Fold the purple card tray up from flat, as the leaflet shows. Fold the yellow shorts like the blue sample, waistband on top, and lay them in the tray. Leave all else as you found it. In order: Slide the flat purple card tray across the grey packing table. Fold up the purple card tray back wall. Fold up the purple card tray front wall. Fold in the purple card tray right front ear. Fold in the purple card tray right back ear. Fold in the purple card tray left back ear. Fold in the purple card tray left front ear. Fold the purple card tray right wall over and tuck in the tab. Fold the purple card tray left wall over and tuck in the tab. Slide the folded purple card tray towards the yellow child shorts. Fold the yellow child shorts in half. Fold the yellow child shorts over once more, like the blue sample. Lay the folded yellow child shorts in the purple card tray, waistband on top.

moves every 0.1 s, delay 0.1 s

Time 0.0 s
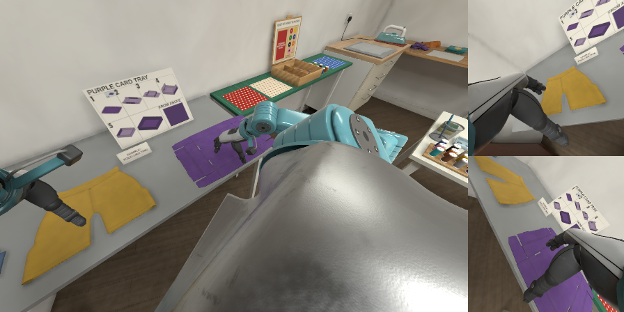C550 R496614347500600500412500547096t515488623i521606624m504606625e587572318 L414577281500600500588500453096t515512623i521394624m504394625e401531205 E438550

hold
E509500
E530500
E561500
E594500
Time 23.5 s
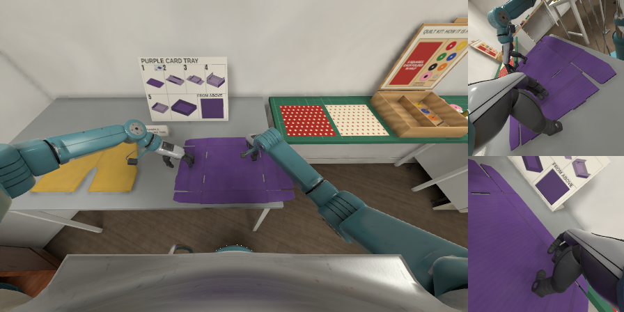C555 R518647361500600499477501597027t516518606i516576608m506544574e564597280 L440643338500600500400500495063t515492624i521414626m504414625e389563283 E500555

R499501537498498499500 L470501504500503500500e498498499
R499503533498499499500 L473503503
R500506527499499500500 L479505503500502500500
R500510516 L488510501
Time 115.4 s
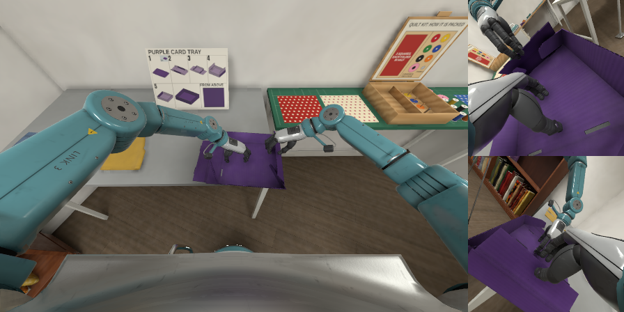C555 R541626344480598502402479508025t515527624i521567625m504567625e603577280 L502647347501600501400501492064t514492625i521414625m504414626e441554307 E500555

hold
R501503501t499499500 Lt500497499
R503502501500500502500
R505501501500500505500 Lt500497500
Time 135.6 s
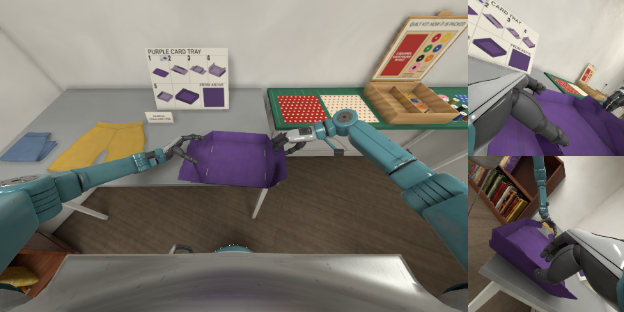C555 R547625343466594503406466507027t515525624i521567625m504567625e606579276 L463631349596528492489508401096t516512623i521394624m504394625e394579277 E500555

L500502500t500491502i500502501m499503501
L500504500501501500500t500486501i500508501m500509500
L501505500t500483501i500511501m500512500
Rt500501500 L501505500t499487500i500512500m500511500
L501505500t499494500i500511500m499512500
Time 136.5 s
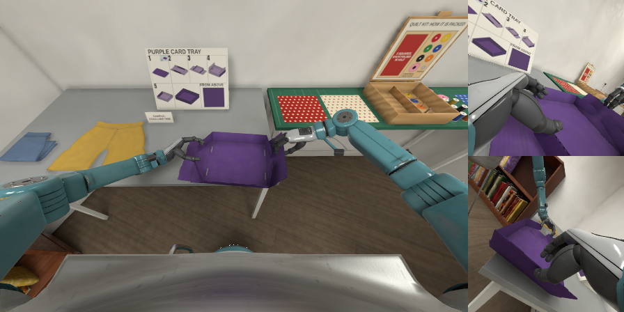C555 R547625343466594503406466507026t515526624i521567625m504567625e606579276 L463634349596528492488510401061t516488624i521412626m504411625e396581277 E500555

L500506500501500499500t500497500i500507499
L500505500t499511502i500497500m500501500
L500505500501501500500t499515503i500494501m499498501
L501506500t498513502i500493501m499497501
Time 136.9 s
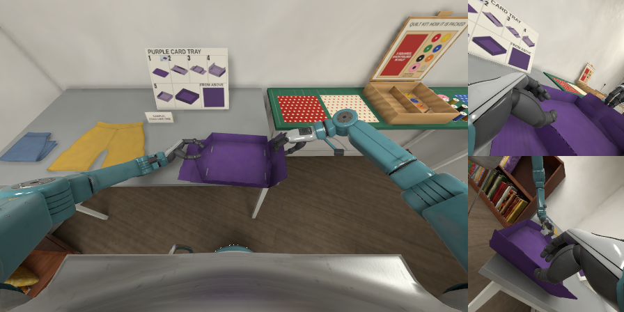C555 R547625343466594503406466507026t515526624i521567625m504567625e606579276 L463636349596527492488512401034t517472623i521426625m505419624e398583278 E500555

L501505500t499510500i500495500
L500503500500500500500t499507500i500496500m500497500
Lt500505500i500497500
L500501500t500504500
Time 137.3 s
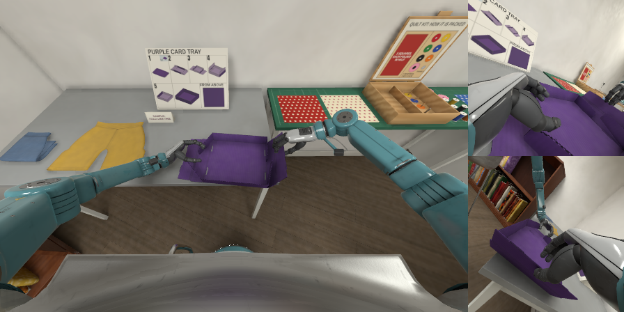C555 R547625343466594503406466507026t515526624i521567625m504567625e606579276 L463637349596528491488512402053t515486624i521418626m505417625e400584278 E500555

Li500498500
Lt500502500
Lt500502500m499498500
L502500500
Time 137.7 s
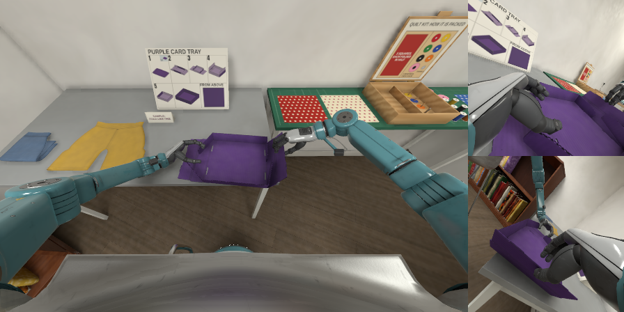C555 R547625343466594503406466507026t515526624i521567625m504567625e606579276 L463638349596528492488513402059t515490624i521416626m505416625e400584278 E500555

L504500500
Rt499501500 L505501500i500499500
L505501500
L505500499
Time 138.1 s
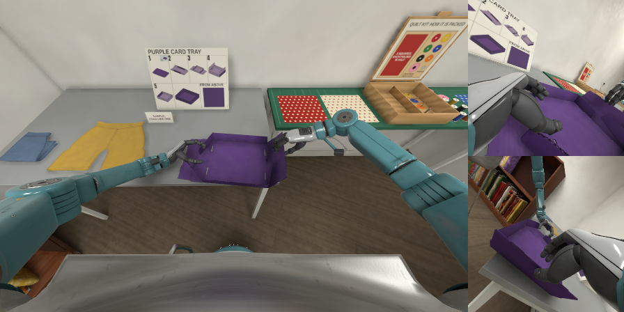C555 R547625343466594503406466507026t515526624i521567625m504567625e606579276 L465638349596528492488512402061t516491624i521415626m505415625e400584278 E500555

L505501499
L504502500502500500500
Rt501500500 L503503500504501500500
L503504499504502499500
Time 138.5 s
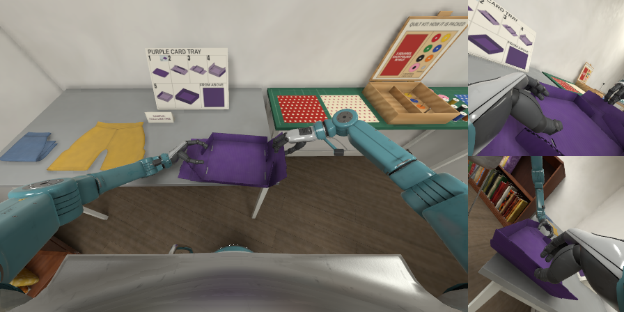C555 R547625343466594503406466507026t514526624i521567625m504567625e606579276 L466638349596528492487515402061t516491624i521415626m505415625e401584278 E500555

L502504499504501499500
hold
hold
hold
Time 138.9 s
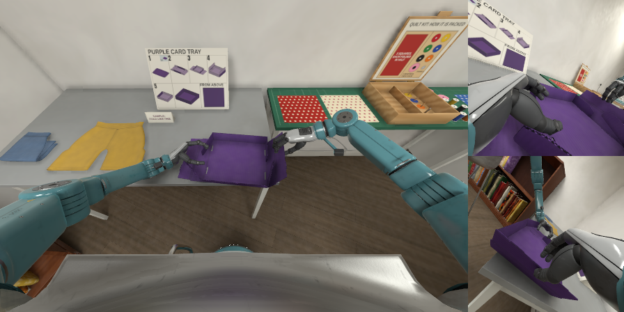C555 R547625343466594503406466507026t515526625i521567625m504567625e606579276 L467639348596528492487520403061t516491624i521415626m505414625e403586278 E500555

L500502500498500500500
L500504501
L500505501497500501500
R499500501 L500505500497500501500
R496500501 L500505500
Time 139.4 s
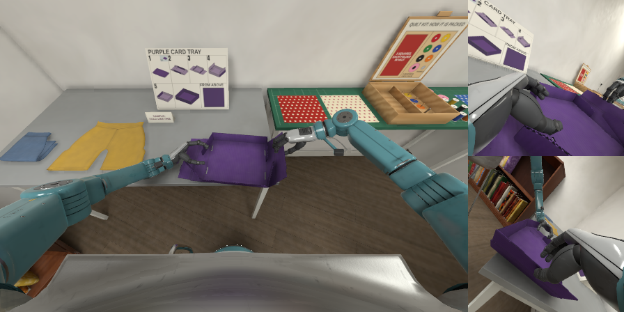C555 R547625343466594503406466507026t515526625i521567625m504567625e606579277 L467639349596528492487518403061t516491624i521415626m506414625e404586279 E500555

R494499502500501500500
R492499503
R492499503500502500500 L500504500
R492499503
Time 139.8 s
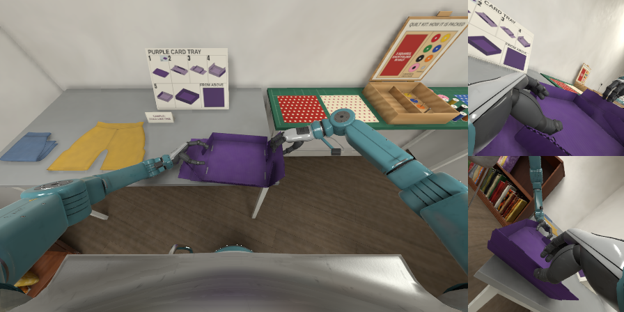C555 R544625344466594503406466508026t515526625i521567625m504567625e605579277 L467639349596528492487518403061t516491624i521415626m507414625e404586279 E500555

R493499502500501500500t499501500
R492498502
R491498502
R491499502
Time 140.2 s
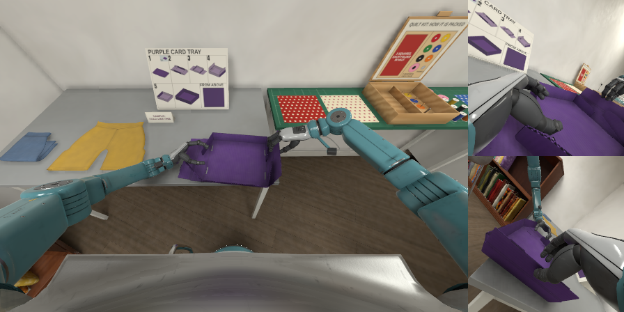C555 R540624344466594504407466509027t515525625i521567625m504567625e604580278 L467639349596528492487518403061t516491624i521415626m507414625e404586279 E500555

R491499502t500501499
R491499502
R491499502t500502499
R491500501
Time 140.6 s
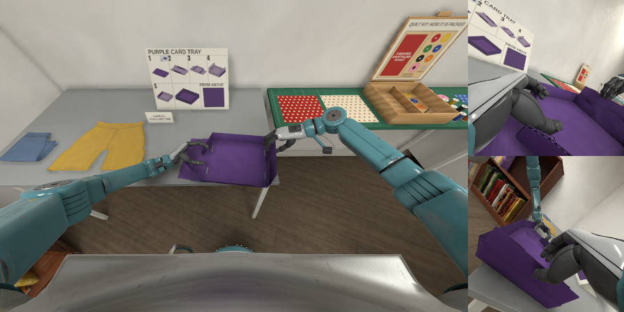C555 R537623345466594504407466509027t515525624i521567625m504567625e602580279 L467639349596528492487518403061t516491624i521415626m507414625e404586279 E500555

R491500501
R492500502500500499500
R492500502t500502500
R492501501
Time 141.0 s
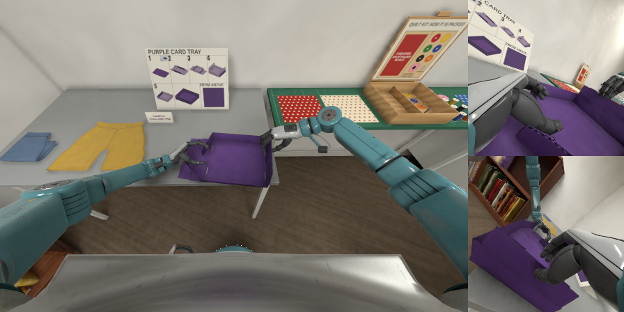C555 R533623345467594504406467509026t515526624i521567625m504567625e601580280 L467639349596528492487518403061t516491624i521415626m507414625e404586279 E500555

R492501501500500499500
R492502502499500498500t500502500
R492503502499500497500
R491503502500500497500e497496506
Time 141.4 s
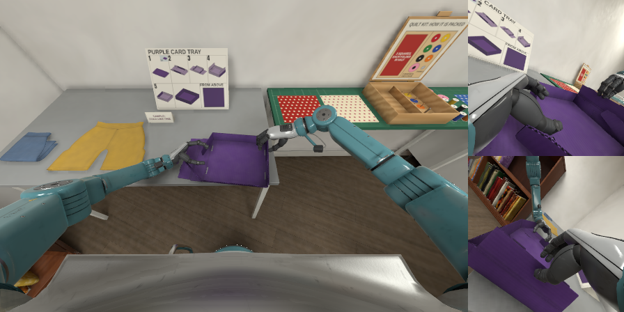C555 R531623345469595503406469510027t515525624i521567625m504567625e599580281 L467639349596528492487518403061t516491624i521415626m507414625e404586279 E500555

R491504502500500496500
R491505502499500496500t500504500
R491506501499500496500
R492507501500500496500t500505500
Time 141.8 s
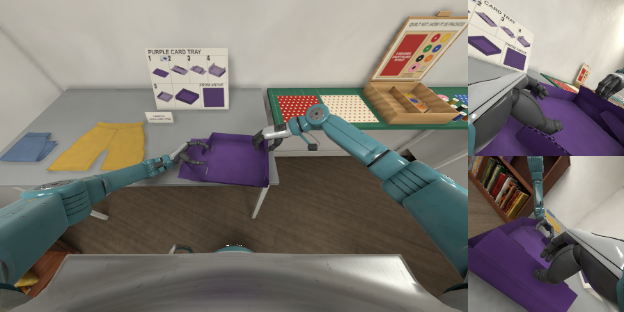C555 R528624346474597503404474510028t515524625i521567625m504567625e598579284 L467639349596528492487518403061t516491624i521415626m507414625e404586279 E500555

R492507501500500496500t500505499
R494506501t500505499
R497504501500500499500
hold
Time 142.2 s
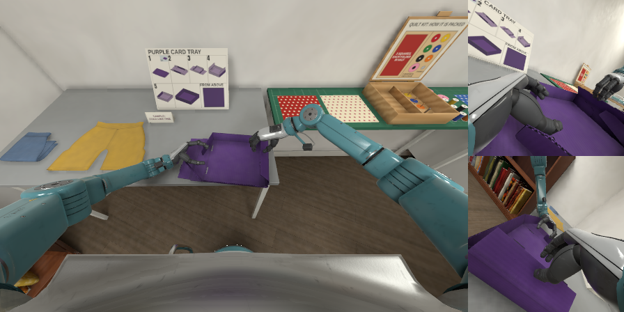C555 R526626346479598503403479510027t515525625i521567625m504567625e596578285 L467639349596528492487518403061t516491624i521415626m507414625e404586279 E500555

Rt500505499
hold
R498504501499500499500
R497505501t500505499
R496506501499500498500t500505499
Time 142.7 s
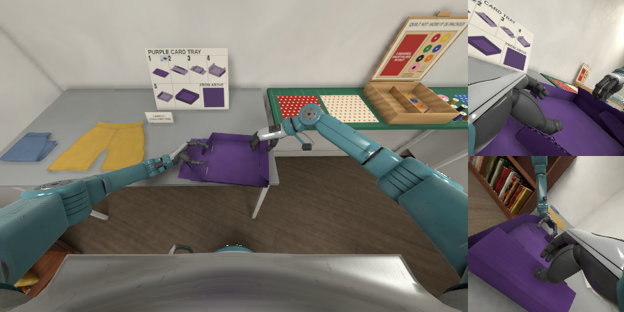C555 R525626346481598502402480510026t515526624i521567625m504567625e595578286 L467639349596528492487518403061t516491624i521415626m507414625e404586279 E500555

R495507501500501498500
R495508501500500497500
R495509501499500496500
R495509501499500496500
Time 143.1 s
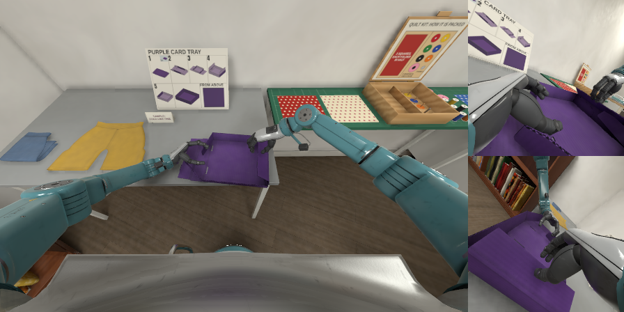C555 R524628346485599502402485511026t515526624i521567625m504567625e594578287 L467639349596528492487518403061t516491624i521415626m507414625e404586279 E500555

R496508500499500497500
hold
hold
R499504500500500500500
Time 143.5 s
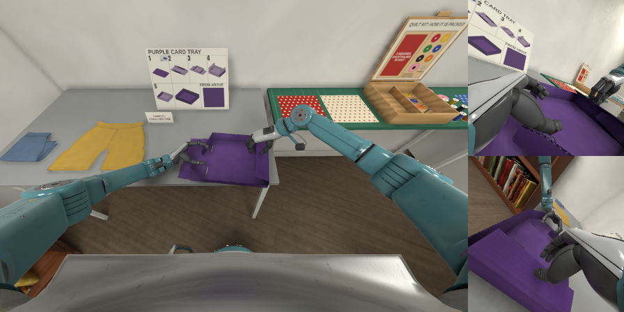C555 R523630346489599501401489511025t515527624i521567625m504567625e592578288 L467639349596528492487518403061t516491624i521415626m507414625e404586279 E500555

hold
hold
R498506500500500499500t501503500
R498508500500500498500
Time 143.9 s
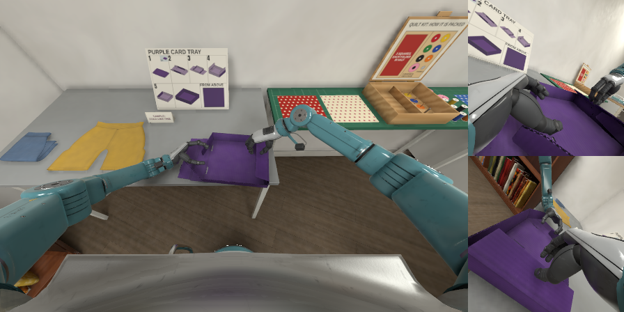C555 R523630346490599501401489511025t515527624i521567625m504567625e592578288 L467639349596528492487518403061t516491624i521415626m507414625e404586279 E500555

R497508500499500497500
R498509500499500497500
R498509500499500497500
R499509500499500497500t501502499
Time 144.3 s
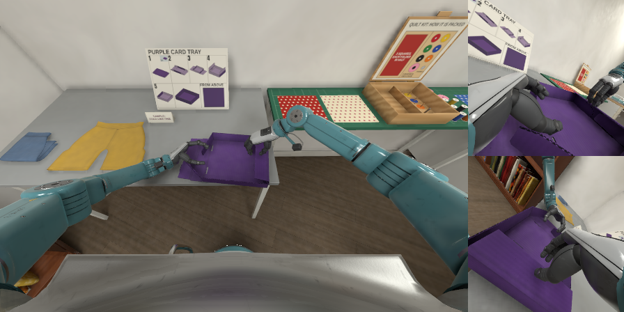C555 R523632346495600501401495511025t515527624i521567625m504567625e590577289 L467639349596528492487518403061t516491624i521415626m507414625e404586279 E500555

R499507499
hold
R500504499500500500500
R500504500
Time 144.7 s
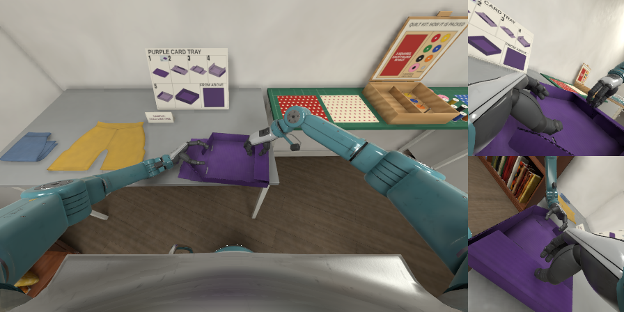C555 R522633346497600501401497511025t514527624i521567625m504567625e590577290 L467639349596528492487518403061t516491624i521415626m507414625e404586279 E500555

Ri500497500m500497500
R502505500499500499500t501507501i500491500m500491500
R503506499499500498500t501506501i500493500m500495500
R504507499499500497500t501508498i500495498m500497498
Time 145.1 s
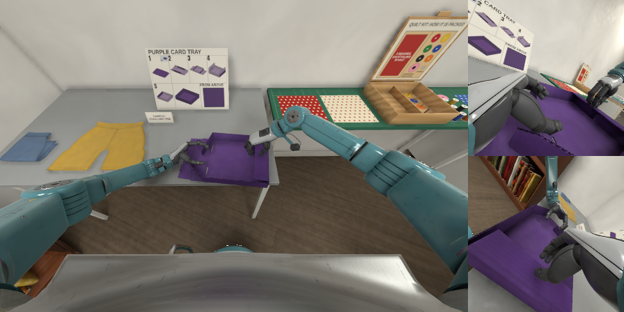C555 R523633346498600500401498511018t515529624i521562626m504562626e590577290 L467639349596528492487518403061t516491624i521415626m507414625e404586279 E500555

R505507499t502521493i499488495m500493497
R505507499500500498500t504530488i499482493m500489496
R505506499500500497500t504527488i499483493
R505505499499500496500t503518492
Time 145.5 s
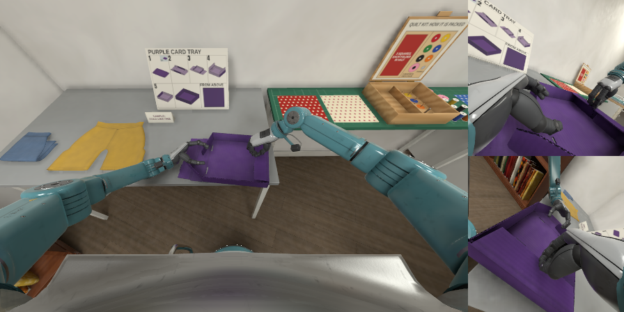C555 R524634346501600501401501511000t515545620i520553623m504554622e590577290 L467639349596528492487518403061t516491624i521415626m507414625e404586279 E500555

R506506499499500497500m500496499
Rt501490504i501505502m500504503
Rt501494503i501504502
Rt502504499i501497499m500500501
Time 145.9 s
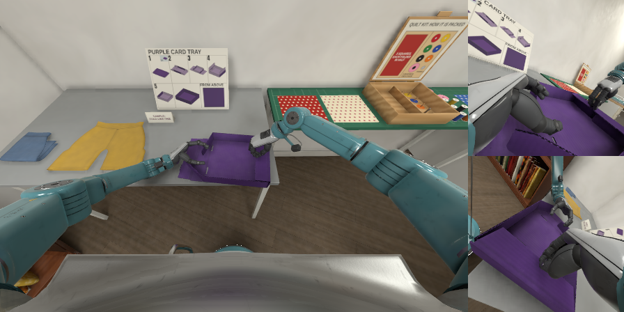C555 R526635346504600500401504511000t515544621i520555624m504554624e590577290 L467639349596528492487518403061t516491624i521415626m507414625e404586279 E500555

Rt500493503i501502501m500502501
R502503500499500499500t501497501i500501500m500501500
R503502500499500495500t500493502i500505501m500504501
R505502500499500492500t500487502i500508501m500509501
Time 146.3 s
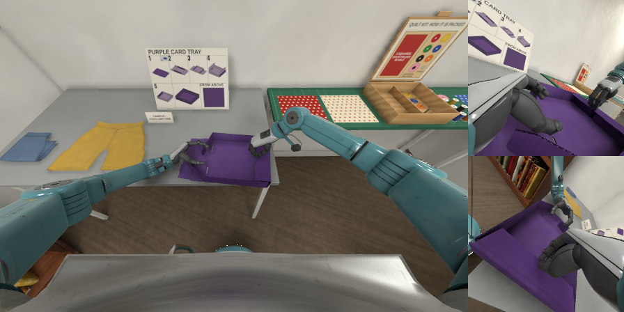C555 R526635346506600500401506511000t515543622i521557624m504556625e590577290 L467639349596528492487518403061t516491624i521415626m507414625e404586279 E500555

R506502500499500491500t500483502i500511501m500512501
R506502500499500490500t500484501i500510500m500510500
R505502500499500492500t500487501i500506500m500509500
R505502500499500494500t500495500i500502500m500507500
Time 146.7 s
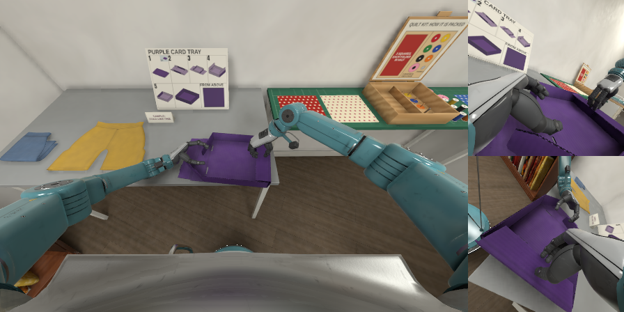C555 R528635345518598499402518511025t515527624i521568625m504566624e589574292 L467639349596528492487518403062t516491624i521415626m507414625e404586279 E500555

R505502500t500499500m500506501
R505503500499500498500t500502500
Rm500502501
Ri501497500m500501501
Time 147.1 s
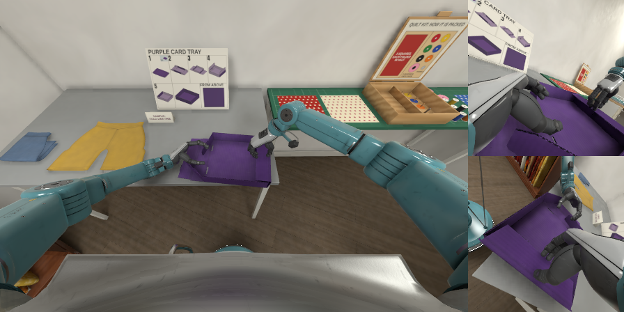C555 R529634345522598498403522510031t515525624i521571626m504571625e588573293 L467639349596528492487518403062t516491624i521415626m507414625e404586279 E500555

Rm500500502
Ri501496500
Ri500495499
Rm499499501
R504504500t500496500i499499499m499503501
